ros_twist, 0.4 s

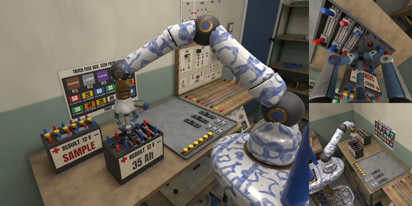R 510 285 208, 0 -1 -100, -9 100 0, 15, tips 0 -15 146, 15 8 145, -13 6 145. Base. Camera -104 615 666, 71 -55 -45, -63 -77 -4

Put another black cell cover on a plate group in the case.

twist: {linear: {x: -0.002, y: 0.000, z: -0.026}, angular: {x: 0.00, y: 0.00, z: 0.00}}
gripper: {position: 0.000}
thumb: {thumb_x: -0.003, thumb_y: -0.001, thumb_z: -0.001}
index: {index_x: 0.000, index_y: -0.003, index_z: -0.003}
middle: {middle_x: 0.000, middle_y: 0.000, middle_z: 0.000}
cmd_vel: {linear: {x: 0.000, y: 0.000}, angular: {z: 0.000}}
